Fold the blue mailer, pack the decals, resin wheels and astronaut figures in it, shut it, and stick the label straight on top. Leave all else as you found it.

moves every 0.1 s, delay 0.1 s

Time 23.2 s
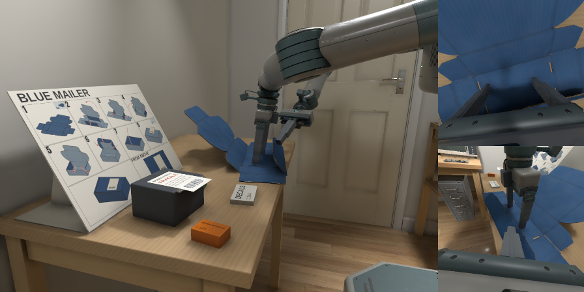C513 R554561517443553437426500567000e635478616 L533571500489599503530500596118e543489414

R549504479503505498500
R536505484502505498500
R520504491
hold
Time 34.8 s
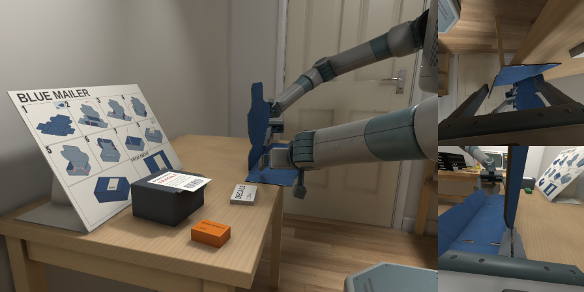C513 R539567520474542413405507532002e624493606 L544565456501542591400500501128e588504329

L464498512
L474499509
L485499506500500500500
L498499505500507500500
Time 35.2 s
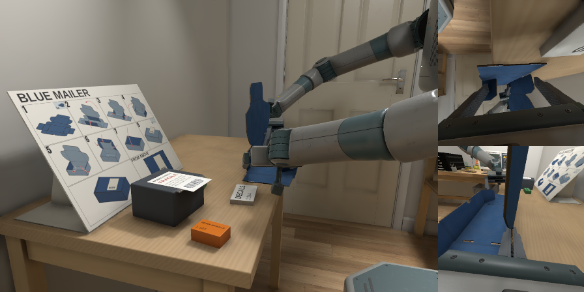C513 R539567520473542413406507533003e625494606 L534565460502542591400500502128e583507335

L504498507500515501500
L506498509500522501500
L507499509500523500500
L513498506500519500500
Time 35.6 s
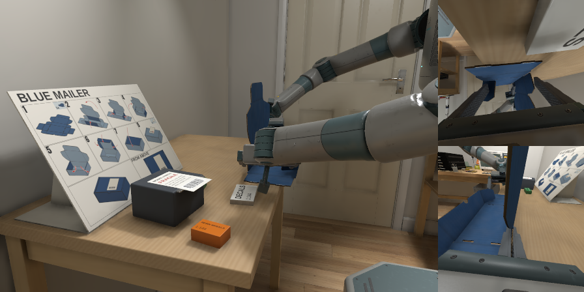C513 R539567520474542413406507532002e624493606 L534565462516542589402500518128e579509340

L518498502500512500500
L517498499
hold
hold
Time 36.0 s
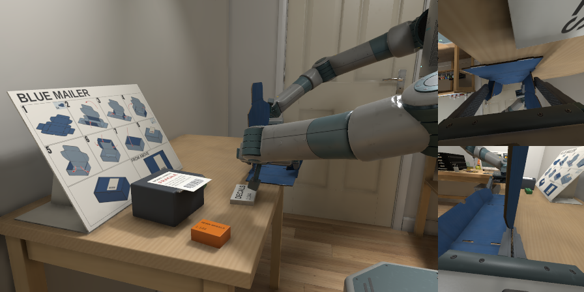C513 R540567520475542413405507531002e624493606 L539564463528542586405499532128e575511345

hold
hold
L501499502500500500490
L502499503500500500490
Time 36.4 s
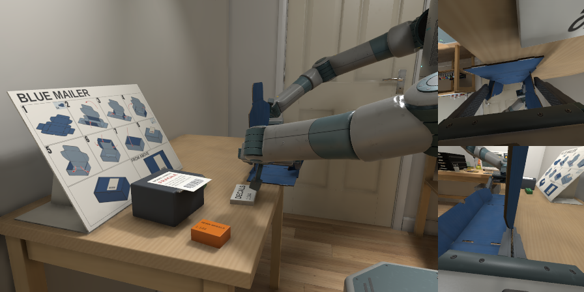C513 R540567520475542413405507531002e624493605 L539564462528542586405500532126e576511345

L502499505500500500490
L504499509500501500490
L506499514500501500490
L508499521500500500490e491502511
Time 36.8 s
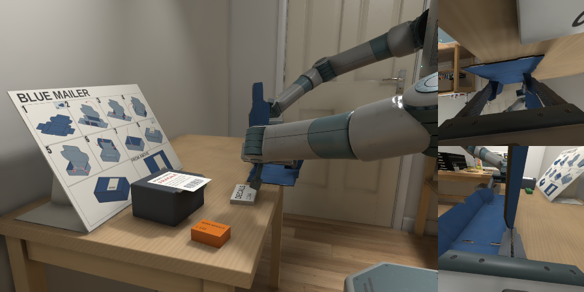C513 R540567520475542413405507531002e624493605 L540564464529542586405500532099e575511345

L510499526500500500470
L511499530
L511499532
L511500532
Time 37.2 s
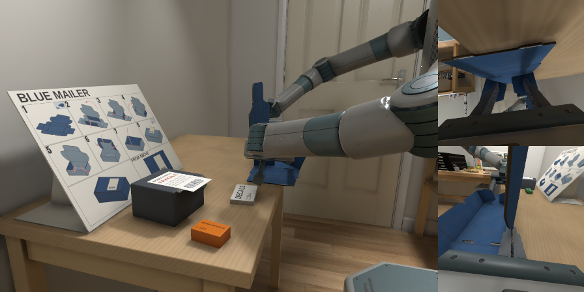C513 R540567520475542413405507531002e624494605 L543564472529542586405500532069e573512348

L511499530
L509499527
L507499520
L505499513
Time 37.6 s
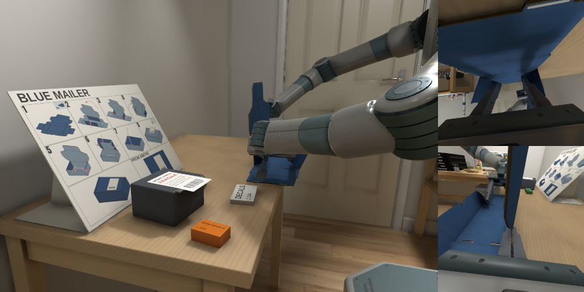C513 R540567520475542413405507531002e624494606 L546564481529542586405500532069e571514353

hold
L501497501
L498485487503500499500
L494471471506500498500
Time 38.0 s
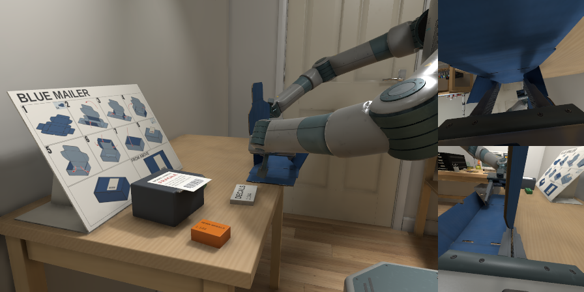C513 R540567520475542413405508531002e624493606 L547564483529542586405500532069e570514355

R501503500500500501500 L490459458503500499500
L487453452498500501500
L483453450
L478458451496500501500
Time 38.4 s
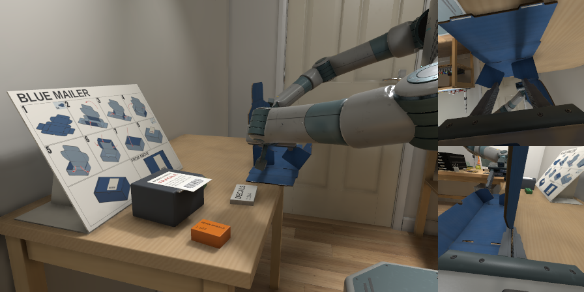C513 R540567520474542413405507531002e624493606 L543552470529540587405500532069e573508346

L465466464498500498500
L453474481498500496500e481486513
L446483503498500495500
L449492520498500495500
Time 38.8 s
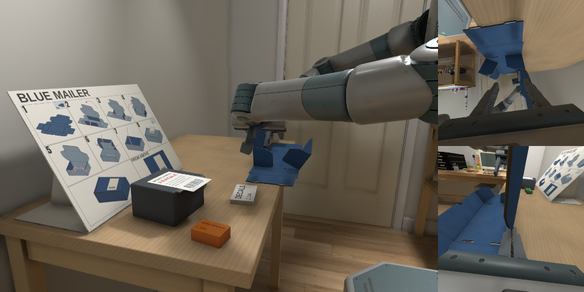C513 R540567520474542413405507531002e624494606 L531541459530542586405502532069e572500341

L469502535
L492511545499500498500
L510516550
L517518552
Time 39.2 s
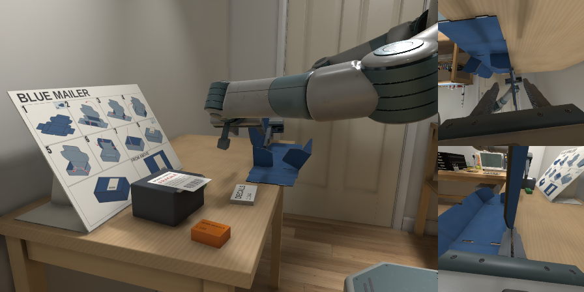C513 R540567520475542413405507531002e624493606 L521542470532542585406507532069e563501354

L519519552
L518519549
L514513536
L508506520
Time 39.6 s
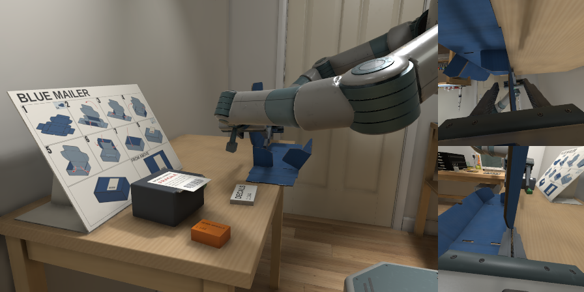C513 R540567520474542413405507531002e624493606 L527548486532542585406507532069e560507363

hold
hold
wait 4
L500500499
hold
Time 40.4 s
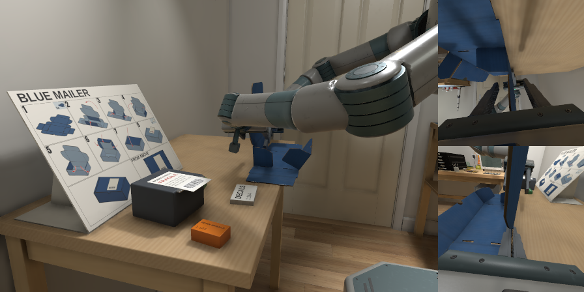C513 R540567520474542413405507531002e624494606 L528549490532542585405507532069e560508366

hold
hold
L501499500500500500460
L501499500500500500460
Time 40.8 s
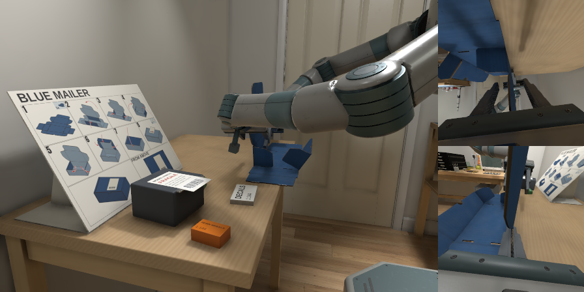C513 R540567520474542413405507531002e624494606 L528549489532542585405507532068e560508366

L501499500500500500460
L501499500500500500471
hold
hold
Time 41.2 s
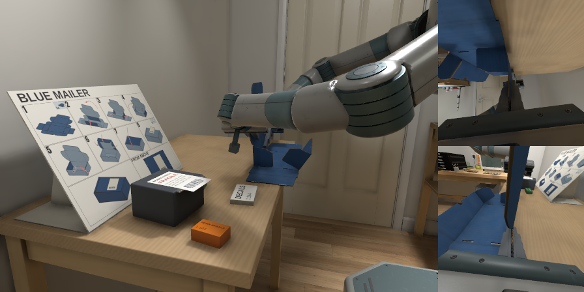C513 R540567520474542413405507531002e624494606 L528549489531542585405507532003e560508366

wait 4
R503498507500501500537 L501501500
R507492517 L501502500
R513482537
R518472553
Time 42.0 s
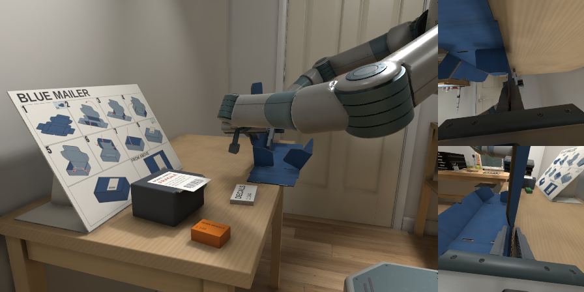C513 R540567521474543413406507532038e626493607 L528549489532542585405507532003e560508366

R523469564e534477527
R528470565500501501500e538477527 L502502500
R540480549500505501500e551481529
R554490530501510502500e566488530
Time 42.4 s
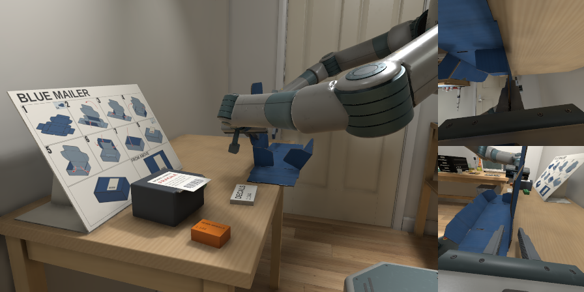C513 R547558540473542414406507533039e637486616 L528549489532542585405507532003e560508366

R566502509501515503500e578495528
R571507497501517504500e583498523
R573510490501518504500
R570510489501518503500
